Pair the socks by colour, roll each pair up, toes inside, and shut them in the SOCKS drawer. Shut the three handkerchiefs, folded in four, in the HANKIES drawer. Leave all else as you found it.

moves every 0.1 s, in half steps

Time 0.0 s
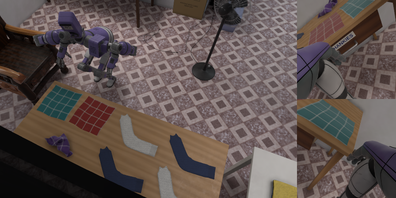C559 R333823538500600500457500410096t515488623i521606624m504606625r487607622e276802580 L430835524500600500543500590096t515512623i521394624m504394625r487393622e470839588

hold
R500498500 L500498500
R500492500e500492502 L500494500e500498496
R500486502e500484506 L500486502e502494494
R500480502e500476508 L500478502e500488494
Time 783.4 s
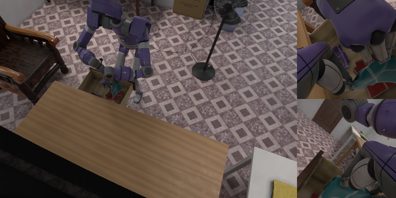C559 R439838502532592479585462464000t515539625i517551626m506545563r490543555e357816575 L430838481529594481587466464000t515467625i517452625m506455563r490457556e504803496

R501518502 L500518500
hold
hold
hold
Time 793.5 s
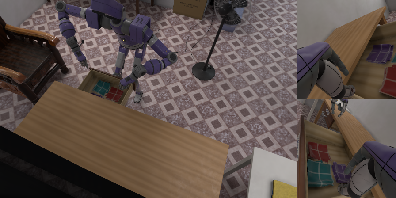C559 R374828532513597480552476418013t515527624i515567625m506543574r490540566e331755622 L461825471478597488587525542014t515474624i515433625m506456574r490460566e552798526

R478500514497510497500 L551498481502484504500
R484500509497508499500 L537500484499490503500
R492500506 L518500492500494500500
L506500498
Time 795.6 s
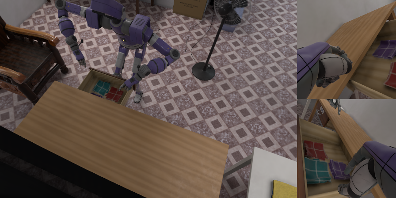C559 R371828534513597477548474416013t515527624i515567625m506543574r490540566e332750624 L468825469478597487584525549000t533419594i529389621m506460568r490464564e557794530

Lt500503501m500499495r500499494
Rt504502501i499504501m500500501 Lt500503501
Rt528514497i499521501m499501514r500499507
Rt547533485i503550491m497529546r498508533
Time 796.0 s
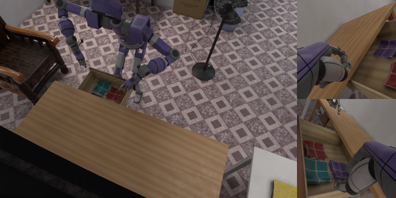C559 R371828534513597477548474416013t534535624i515581627m506543585r490539571e332750624 L468825469478597488584525549000t533422595i529390621m506460564r490463559e557794531

Rt545550468i508563477m496582543r495549553
Rt518557458i509548475m497600512r492593531
Rt494545465i509524482m501573484r492589499
Rt487526479i505509491m502530483r499551481
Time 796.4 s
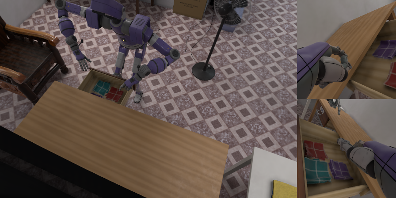C559 R371828534513597477548474416029t563598578i525640601m503645610r481633609e332750624 L468825469478597487584525549000t533422595i529390621m506460564r490463559e557794531

Rt493508494i503503498m502507495
Rt497497505i502494506m501480513r502493505
Rt493489513i502483515m501422514r504446518
Rt485483516i502476518m501397475r506405491
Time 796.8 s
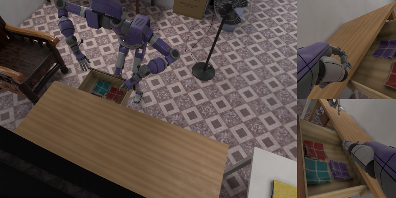C559 R371828534513597477548474416001t554595585i528630610m505592626r486602621e332750624 L468825469478597488584525549000t533422595i529390621m506459564r490463559e557794531

Rt478482513i501480513m501424441r506415450
Rt483488506r502457443
Rt491493502i500492503
Rt497498500i500495502m500500494
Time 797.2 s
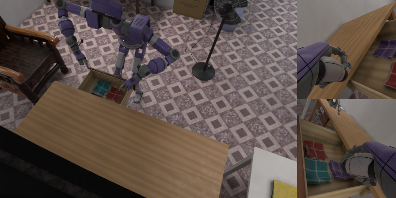C559 R371828534513597477548474416000t534580594i529612621m506540566r490536563e332750624 L468825469478597488584525549000t533422595i529390621m506460564r490463559e557794531

Rt498497501m500501497r500501494
R505500491502498499500t499498500 L493500505500504500500
R513500479503496501500r500501497 L484500513499508498500
R520502465503492503500 L471504523500514496500
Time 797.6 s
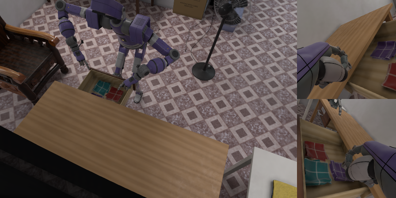C559 R373828531513597479551476417000t533578594i529610621m506541564r490537559e332753623 L465825471478597488586525545000t533422595i529390621m506460564r490463559e557795530

R529504451503490503500 L458506533502520495500
R532506443506488504500 L448510537502526495500
R534508438507486506500 L445516540502528495500
R536512435507484506500e514614425 L445520540501530493500
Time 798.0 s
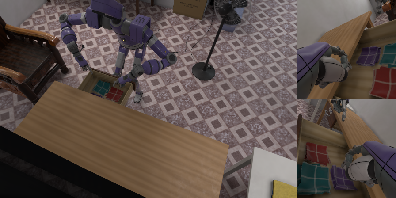C559 R380830518511598485559481422000t533578594i529610621m506541564r490538559e332779614 L454828480481598494594520528000t533422595i529390621m506459564r490463559e551799524

R535514440507484506500 L448524535501532493500
R531516446507484506500 L452528529504530494500
R528520449507482506500 L453530527504530494500
R524530453506484504500 L457538521502528495500
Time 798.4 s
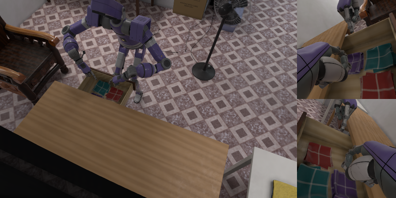C559 R387835507509599492570488429000t533578594i529610621m506541564r490538559e336795596 L444834486486599499599514505000t533422595i529390621m506459564r490463559e540805517

R522546454504486505500 L458552518500526494500
R518560460502486506500 L462562514500524494500
R516574465502484506500 L466572512500524496500
R512580473502488504500 L473578509498520496500
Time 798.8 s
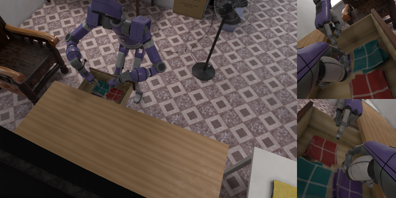C559 R391849498506600496578492437000t533578594i529610621m506541564r490538559e343803584 L436849489490600502599510487000t533422595i529390621m506459564r490463559e530812515

R510580483501492502500 L482580508499514498500
R508574492501496502500 L487574505499506498500
R507568495 L492566506
R506558498 L494556502
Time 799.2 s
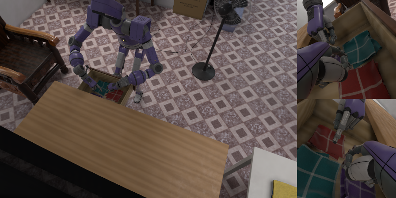C559 R392865496506600497579493439000t533578594i529610621m506541564r490538559e348809580 L433865490492600502598508482000t533422595i529390621m506459564r490463559e525817518

R502544499 L498546501
R500524500 L498526501
R500510500 L500510500
R500504500
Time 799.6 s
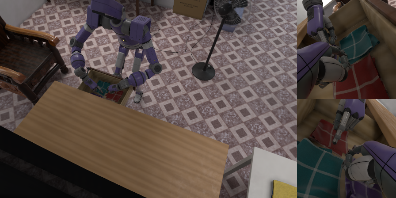C559 R393870496506600496579493439000t533578594i529610621m506541564r490538559e350812580 L433870490491600501598509482000t533422595i529390621m506459564r490463559e523819519

hold
hold
R501506502 L500508500
R501514502 L501516502
R503518501 L499518503
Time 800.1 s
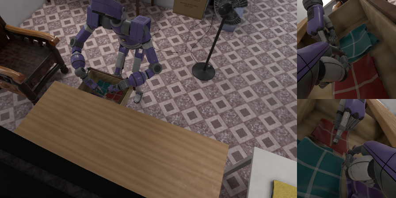C559 R393871496505600496579493439000t533578594i529610621m506541564r490538559e351812581 L433871491492600501598509482000t533422595i529390621m506459564r490463559e523819520

R503518501 L498518501
R503518501 L501518502
R503516501 L501516502
R503510501 L500510500
